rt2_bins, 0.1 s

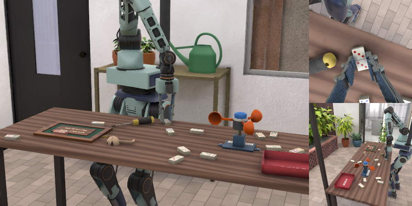R 128 296 28, 0 0 -100, -78 63 -1, 27. Base. Camera 1741 1423 590, -78 -58 -24, -60 80 0

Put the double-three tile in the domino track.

0 129 128 133 128 128 128 255 128 128 128
